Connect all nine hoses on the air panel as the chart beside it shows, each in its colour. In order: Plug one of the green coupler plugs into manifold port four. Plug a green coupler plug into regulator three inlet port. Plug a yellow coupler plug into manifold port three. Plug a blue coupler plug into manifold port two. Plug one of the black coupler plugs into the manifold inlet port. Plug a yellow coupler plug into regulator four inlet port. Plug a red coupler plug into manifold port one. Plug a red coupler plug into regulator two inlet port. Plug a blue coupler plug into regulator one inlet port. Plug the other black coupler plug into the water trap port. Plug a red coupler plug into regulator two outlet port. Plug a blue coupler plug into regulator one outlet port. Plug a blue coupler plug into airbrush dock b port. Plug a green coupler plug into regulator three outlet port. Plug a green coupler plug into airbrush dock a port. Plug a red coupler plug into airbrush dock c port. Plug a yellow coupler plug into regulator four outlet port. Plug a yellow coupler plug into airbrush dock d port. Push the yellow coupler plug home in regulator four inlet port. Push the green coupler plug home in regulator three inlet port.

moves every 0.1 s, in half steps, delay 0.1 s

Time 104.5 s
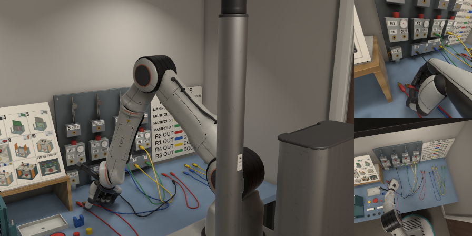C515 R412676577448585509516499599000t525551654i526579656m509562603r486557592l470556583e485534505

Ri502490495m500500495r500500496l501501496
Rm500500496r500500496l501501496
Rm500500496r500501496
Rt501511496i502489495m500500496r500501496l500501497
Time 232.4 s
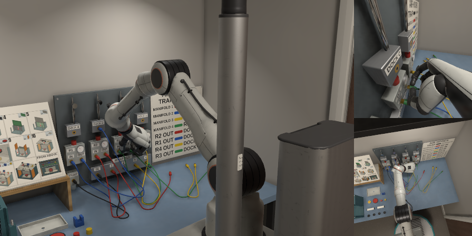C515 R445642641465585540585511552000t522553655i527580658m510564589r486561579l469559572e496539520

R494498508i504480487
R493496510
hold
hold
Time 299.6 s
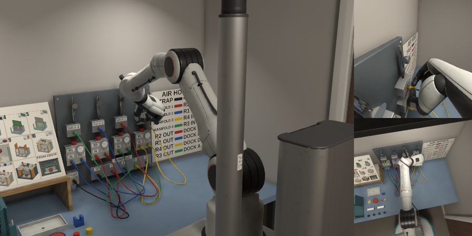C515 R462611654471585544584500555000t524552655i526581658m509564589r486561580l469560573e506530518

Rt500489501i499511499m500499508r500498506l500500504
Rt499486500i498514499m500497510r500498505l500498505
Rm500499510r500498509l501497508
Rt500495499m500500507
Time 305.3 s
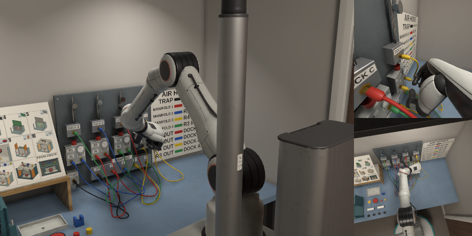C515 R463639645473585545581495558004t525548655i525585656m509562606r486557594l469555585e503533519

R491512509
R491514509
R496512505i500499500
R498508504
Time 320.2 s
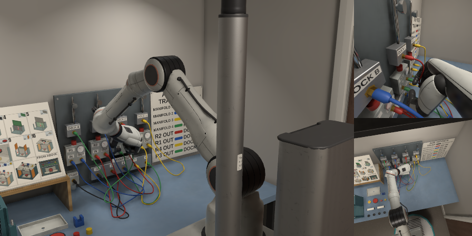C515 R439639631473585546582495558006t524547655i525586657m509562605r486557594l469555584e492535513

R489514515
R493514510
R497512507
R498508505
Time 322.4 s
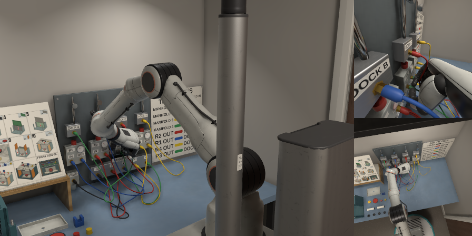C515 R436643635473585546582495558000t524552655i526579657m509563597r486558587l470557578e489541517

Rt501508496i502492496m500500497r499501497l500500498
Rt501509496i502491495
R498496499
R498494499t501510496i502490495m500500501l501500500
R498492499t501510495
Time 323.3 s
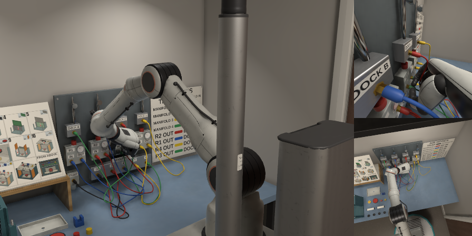C515 R436642635473585546582495557000t524553655i526580657m509563595r486559585l469557577e489541516

R496496505t502513493i503486492m500500499r500501499l500501499
R493496506
R493494506t503514493i503485492m500500499r500501498
R493494506
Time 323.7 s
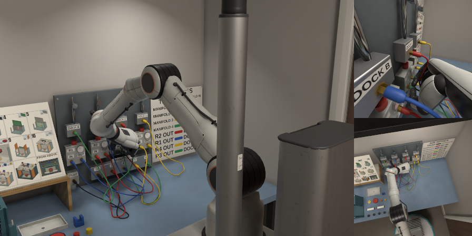C515 R436642636473585546582495557000t523553655i526580657m509563594r486559583l469558576e489542517

R493494506t503515493i503484491m500500498l501500499
Rt504516492i504483490r500501499
hold
Rt504517492i500482489m500501499r500501498l500500499
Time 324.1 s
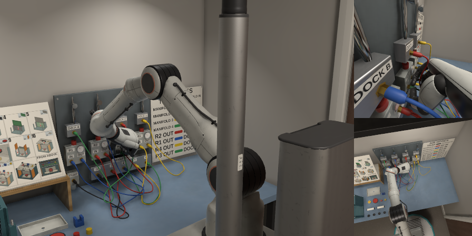C515 R436643636474585546583495556000t523554655i536578658m509563592r486560582l469558575e489542517

hold
Rt504518490i493483489m500501499l500501499
Rt506518490i496481488m500500499
hold
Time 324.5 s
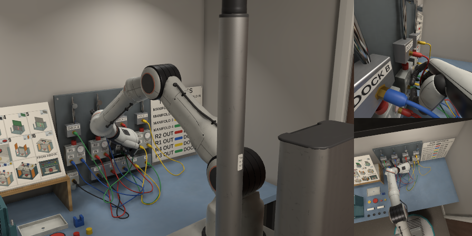C515 R435642636473584546582495557000t520554654i531580658m509564591r486561581l469559574e489542517

Rt507519490i499479487m500500499r499501498l501500499
hold
hold
hold
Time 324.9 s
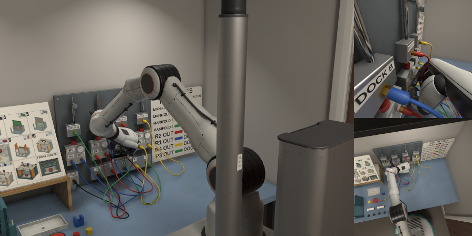C515 R435642636473585546582495557000t522554655i526580659m509564590r485561580l469559572e489542517

R496498498
R496500500
R496502500
R494504499
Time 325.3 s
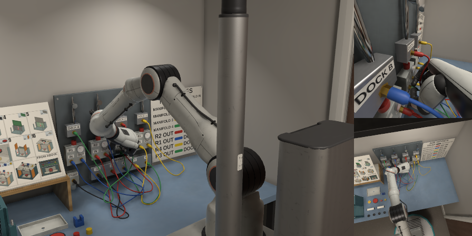C515 R435642637473585546582495557000t522554655i526580659m509564590r485561580l469559572e489542517

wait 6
R493502501
hold
hold
hold
R492500503
R492498503
hold
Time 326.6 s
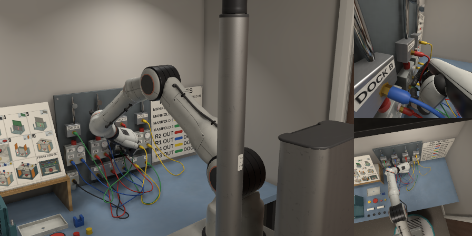C515 R435643637473585546582495557000t521554655i526580659m509564590r485561580l469559572e488543518

R490498502
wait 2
R489498504
R489498506
R489498506
R488498508
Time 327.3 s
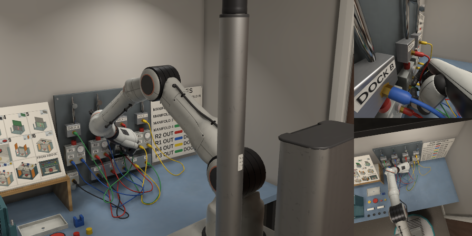C515 R435643637474585546582495557000t521554655i526580659m509564590r485561580l469559572e488543518

hold
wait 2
R489498504
R491498500
R494498499
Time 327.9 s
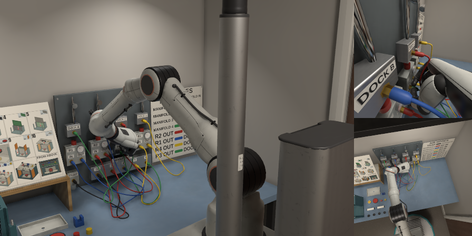C515 R434642637473585546582495557000t521554655i526580658m509564590r485561580l469559572e488543518

R495498498
R498498495
R499498493
hold
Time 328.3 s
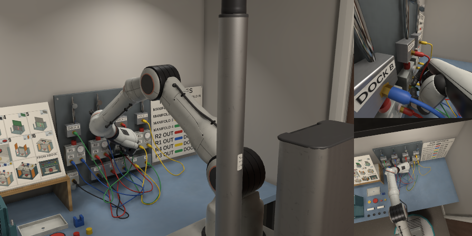C515 R435643637473585546582495557000t522554655i526580659m509564590r485561580l469559572e489542517

hold
R501498498500500500500
hold
hold
hold
R501498498500500500500
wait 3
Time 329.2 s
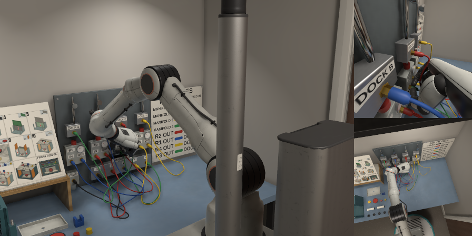C515 R435643637473585546582495557000t522554655i526580658m509564590r485561580l469559572e489542517

Ri504478486m500500499
Rt504515491i503483488m500500501r500499501l500500501
Rt502501498i500498494m500498507r501497504l500500504
Rt502486499i499514498m500501510r500497509l501497509
Rt501483500i498517499m500499512r500498507l501497509
Rt500482502i498519501m500499509r500499504l501498506
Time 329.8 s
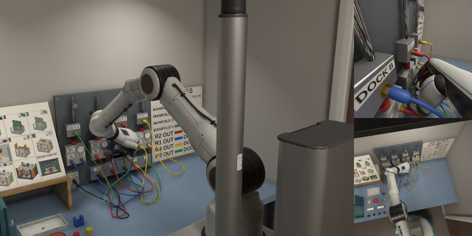C515 R435642637473584546582495557011t524545653i525591656m509563600r486558588l469556581e489542517

Ri498512501m499499508r500500503l501499504
Rt500489501i499506501m499500506r500500503l501500502
Rt499490501i499503501r500500503l501500501
R503500493r500500503
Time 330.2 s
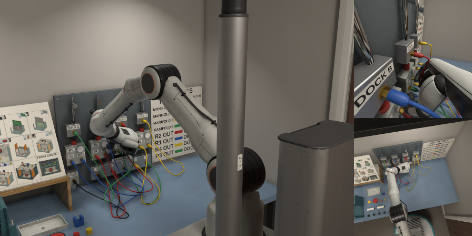C515 R435642637473584546582495557025t525535654i524600656m508562608r486557591l470556584e489542517

R507496479499498497500
R517492466i500500501
R531486459t499500500i500497500m500500499
R544480452t500504500m500500497
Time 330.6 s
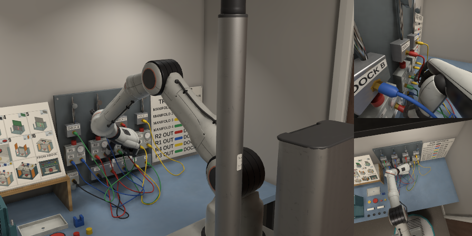C515 R438640630473585546581495558031t523529655i523601657m508562608r486557593l470556584e492536513

R552480442t500505499
R563480432497502501500
R574480424496502500500i500499500
R583474419496500500500t500501500
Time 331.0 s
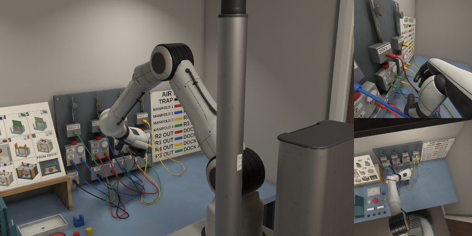C515 R451636615472585545582496558025t523534654i523599657m508562606r486557593l470556584e501523503

R583466419494500499500
R581458422494500499500
R575450431493500501500
R569446439
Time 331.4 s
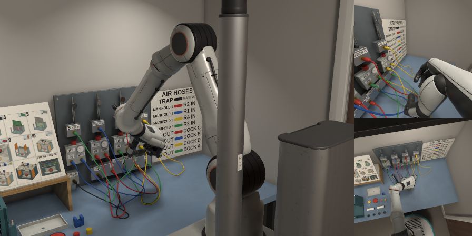C515 R466629600471585543581498558025t523534655i523599657m508562606r486557593l470556584e512513492

R558446449496502500500
R549452460
R540456470496500498500
R530466478496500498500
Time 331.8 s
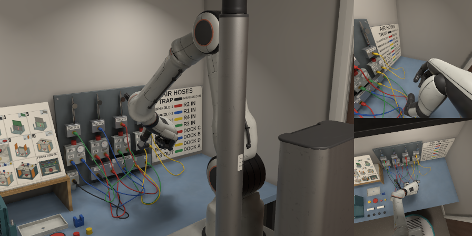C515 R478617588470586542581500558025t523534655i523599657m508562606r486557593l470556584e529505474

R520476485
R510486492
hold
R503498499
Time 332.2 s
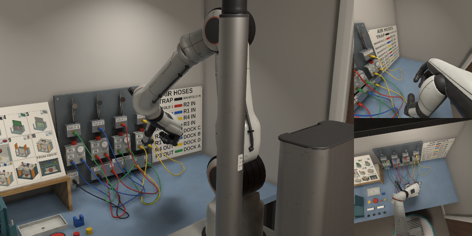C515 R481613586471586541582500558025t523534655i523599657m508562606r486557593l470556584e532505470

hold
hold
hold
hold
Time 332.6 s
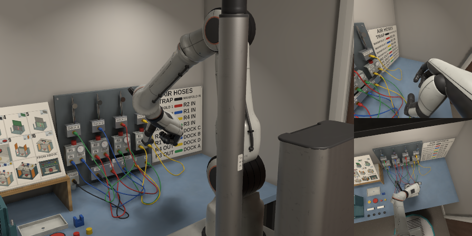C515 R481613586471587541582500558025t523534655i523599657m508562606r486557593l470556584e532505470

hold
hold
hold
hold
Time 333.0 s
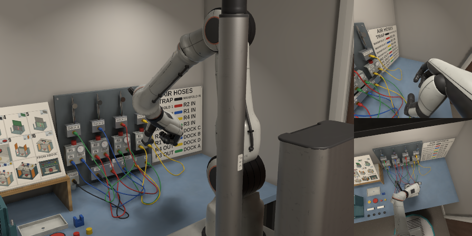C515 R481613586471587541582500558025t523534655i523599657m508562606r486557593l470556584e532505470

done
